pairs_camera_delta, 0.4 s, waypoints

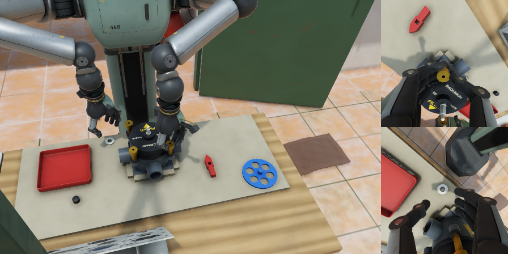R -303 -3 1118, 0 62 79, 51 -68 53, 49, tips 0 -39 145, 23 28 147, 0 28 147, -23 28 146. L -67 52 1007, -5 68 73, -56 59 -59, 21, tips 0 18 144, 23 -10 144, 0 -21 147, -23 -10 144. Base. Camera 930, 4 -68 -73

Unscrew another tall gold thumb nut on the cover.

R: position x=-5 y=-33 z=-43 rotation rx=-1.3 ry=+9.2 rz=+13.3 grip=-24 thumb thumb_x=+0 thumb_y=+14 thumb_z=-2 index index_x=+0 index_y=-6 index_z=-2 middle middle_x=+0 middle_y=-6 middle_z=-2 ring ring_x=+0 ring_y=-6 ring_z=-1 | L: position x=+1 y=-1 z=+2 rotation rx=+2.3 ry=-37.5 rz=-40.6 grip=-15 thumb thumb_x=+0 thumb_y=-5 thumb_z=-2 index index_x=+0 index_y=-5 index_z=+1 middle middle_x=+0 middle_y=+10 middle_z=-3 ring ring_x=+0 ring_y=-5 ring_z=+1 | base forward=+0 left=+0 turn_left=+0.0
